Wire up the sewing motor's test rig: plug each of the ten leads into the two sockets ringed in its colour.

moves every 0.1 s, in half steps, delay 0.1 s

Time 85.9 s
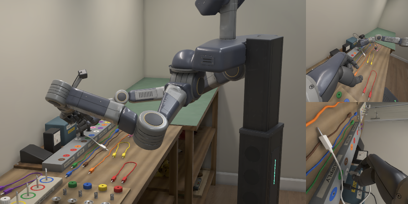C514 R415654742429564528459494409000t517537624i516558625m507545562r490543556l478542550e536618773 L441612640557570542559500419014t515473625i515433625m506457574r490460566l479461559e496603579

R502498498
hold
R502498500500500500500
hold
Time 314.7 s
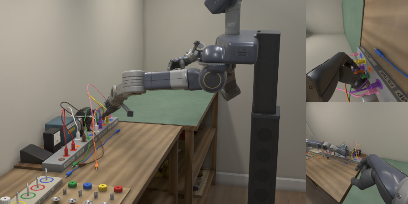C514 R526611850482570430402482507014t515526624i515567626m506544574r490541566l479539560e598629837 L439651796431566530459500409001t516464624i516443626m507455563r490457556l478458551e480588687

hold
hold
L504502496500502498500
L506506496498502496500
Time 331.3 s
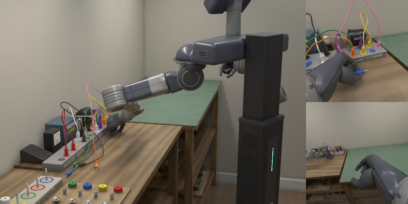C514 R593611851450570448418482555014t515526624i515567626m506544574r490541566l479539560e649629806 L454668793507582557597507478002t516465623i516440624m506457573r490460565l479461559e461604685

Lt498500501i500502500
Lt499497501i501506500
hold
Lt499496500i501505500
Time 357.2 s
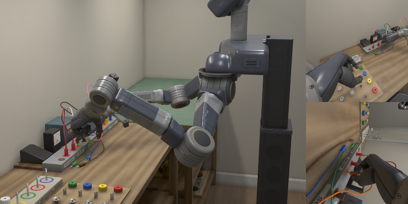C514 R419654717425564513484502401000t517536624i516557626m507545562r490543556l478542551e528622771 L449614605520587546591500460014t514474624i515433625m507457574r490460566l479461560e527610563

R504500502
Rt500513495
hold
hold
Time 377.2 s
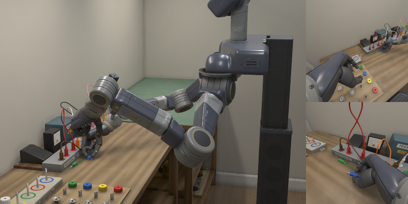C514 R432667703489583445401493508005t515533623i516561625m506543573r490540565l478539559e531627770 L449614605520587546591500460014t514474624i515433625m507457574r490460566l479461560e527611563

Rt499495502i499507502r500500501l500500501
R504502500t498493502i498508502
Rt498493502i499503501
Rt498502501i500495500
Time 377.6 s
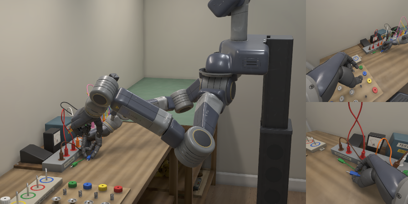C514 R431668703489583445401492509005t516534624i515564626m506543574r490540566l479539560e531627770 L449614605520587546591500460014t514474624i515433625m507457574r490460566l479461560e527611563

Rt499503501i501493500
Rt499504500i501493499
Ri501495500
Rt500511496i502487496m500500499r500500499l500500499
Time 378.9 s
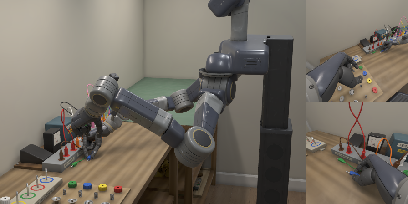C514 R432668703489583445401493508000t517537624i516557626m506544567r490540559l479540554e531627770 L449614605520587546591500460014t514474624i515433625m507457574r490460566l479461560e527611563

hold
Rm500500497l500501498
hold
R502502500m500501498r499501499l500501499
R502500500
R504488502502498500500
R504472504506496500500r500502499
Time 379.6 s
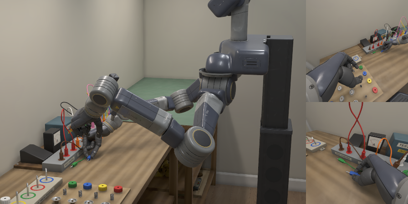C514 R432668703489583445401493508000t517537624i516557626m506545563r490542556l478542551e531627770 L449614605520587546591500460014t514474624i515433625m507457574r490460566l479461560e527611563

R508452514512490500500t502523491i504478490
R516440524524480498500t501515495i503486495m500500499l500500499e482446530
R524438538532474498500t501516494i502484494e482434536
R530444550538470500500t502519493i502481492e492438536
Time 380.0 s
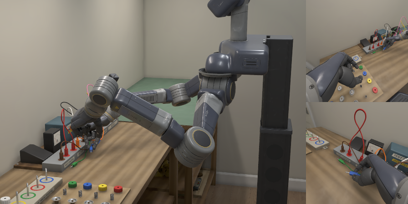C514 R434657707495590456400493496000t516536625i517558626m506545563r490543555l478542551e529620774 L449614605520587546591500460014t514474624i515433625m507457574r490460566l479461560e527611563

R534450560540466504500t502522491i503478490e500444536
R534454566540466506500t503525490i505476489e510450538
R532460570540466508500t504528488i505473487e516456536
R528464572538466512500t504530486i504471485e520460534
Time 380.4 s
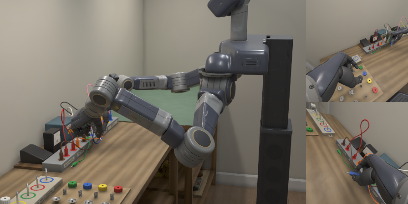C514 R441647722499599485405495470000t515537624i516557626m506545562r490543555l478542550e529608782 L449614605520587546591500460014t514474624i515433625m507457574r490460566l479461560e527611563

R520470572538466514500e524466532
R514476570536468516500t503523491i504478491e524472528
R504482564536468518500t503515495i502486495e526482524
R494486558534466522500e522486518
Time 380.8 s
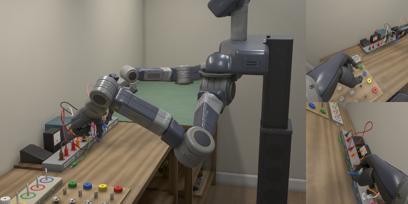C514 R444641738488599512416496446000t516537624i516558626m506545562r490543555l478542550e535600790 L449614605520587546591500460014t514474624i515433625m507457574r490460566l479461560e527611563

R486490552532464524500
R480494546532466526500t502515495
R474502538530466528500
R470506532528466530500
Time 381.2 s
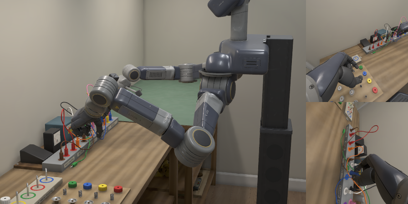C514 R439639750464589529434498425000t516536625i516558626m506545562r490543555l478542550e540599793 L449614605520587546591500460014t514474624i515433625m507457574r490460566l479461560e527610563

R470512524524466532500t502516495i502484494
R472516520522464534500t502515495i502485494
R478524514520466532500t503518493i503482493e518538496
R484532510516474528500t502515495i502485495e516542492
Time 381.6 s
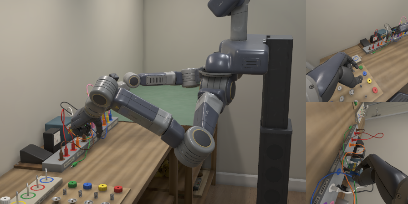C514 R432641754440574531453499412000t516536625i516558626m506545562r490543555l478542550e543605794 L449614605520587546591500460014t514474624i515433625m507457574r490460566l479461560e527610563

R490536508510482522500e512542490
R496536504504490512500
R500526502502496504500
R502512498
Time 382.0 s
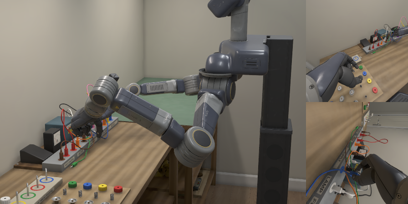C514 R428649756425560527467500406000t517537625i516558626m506545562r490543555l478542550e547613792 L449614605520587546591500460014t514474624i515433625m507457574r490460566l479461560e527611563

R502504500
hold
hold
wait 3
R508502502
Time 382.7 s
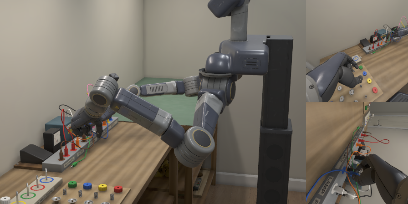C514 R428651756425560527467501406000t517537625i516558626m506545562r490543555l478542550e547614791 L449614605520587546591500460014t514474624i515433625m507457574r490460566l479461560e527611563

R514506506
R524506510
R534502512
R538500512
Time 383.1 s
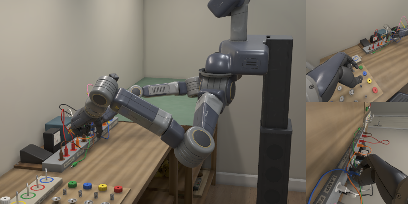C514 R432652757425560527467501406000t517537625i516558626m506545562r490543555l478542550e549615792 L449614605520587546591500460014t514474624i515433625m507457574r490460566l479461560e527611563

R538500512
R536502512
R530502510e526498508
R510498504
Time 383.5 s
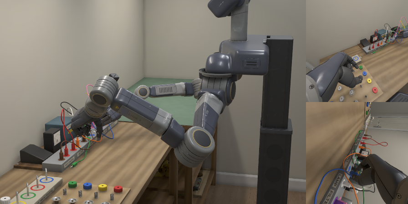C514 R439652760425560527467501406000t517537625i516558626m506545562r490543555l478542550e557617794 L449614605520587546591500460014t514474624i515433625m507457574r490460566l479461560e527611563

R486496498
R472496492
R468496490502498500500
R470494486
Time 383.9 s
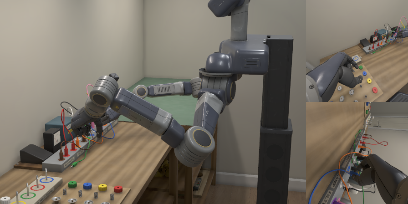C514 R437652759425560527467501406000t517537625i516558626m506545562r490543555l478542550e555616794 L449614605520587546591500460014t514474624i515433625m507457574r490460566l479461560e527611563

R472494484
R478496486
R486496490
R494498494
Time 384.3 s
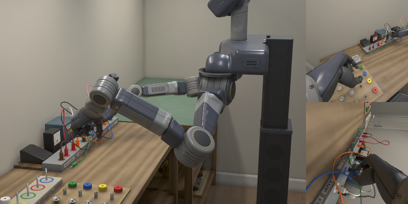C514 R430651756425560527468502405000t517537625i516558626m506545562r490543555l478542550e548615792 L449614605520587546591500460014t514474624i515433625m507457574r490460566l479461560e527611563

hold
hold
Rt500514495i503484494
hold
hold
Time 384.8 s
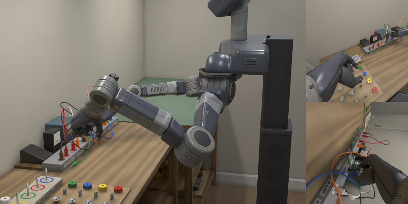C514 R429651755425560527468501405000t517537625i516558626m506545562r490543555l478542550e547615791 L449614605520587546591500460014t514474624i515433625m507457574r490460566l479461560e527611563

hold
hold
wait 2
R500500500496502500500
R498502502494502502500
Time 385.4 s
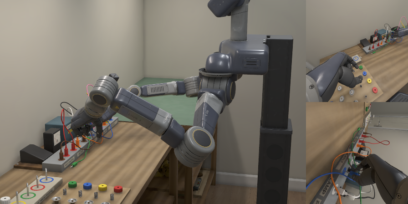C514 R429651755425560527468501405000t516536625i516558626m506545562r490543555l478542550e547615791 L449614605520587546591500460014t514474624i515433625m507457574r490460566l479461560e527611563

R498504502
R502506502
R504508500
R504510500
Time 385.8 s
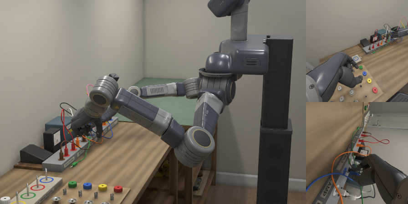C514 R428652755424560526467499406000t516536625i516558626m506545562r490543555l478542550e547617791 L449614605520587546591500460014t514474624i515433625m507457574r490460566l479461560e527611563

R506506500
R508500498
hold
R504500500
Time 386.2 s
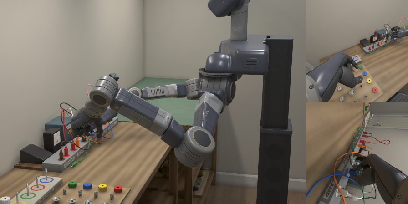C514 R429654755424560526467499406000t516536625i516558626m506545562r490543555l478542550e548618790 L449614605520587546591500460014t514474624i515433625m507457574r490460566l479461560e527611563

hold
hold
hold
R500502504496500482500t501521492i503479491m500500501r500500501l501500501e476474502
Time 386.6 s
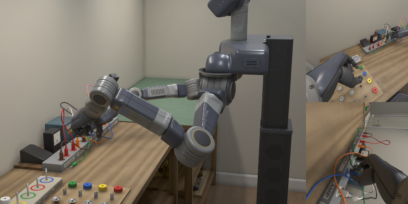C514 R429654755424560526467499406000t516536625i516558626m506545562r490543555l478542550e548618790 L449614605520587546591500460014t514474624i515433625m507457574r490460566l479461560e527611563

R498506506494500464500t502524490i504476489
R498508506492500460500
R498512506492502462500t503527489i505474488
R500512508496502476500t503531486i506469484
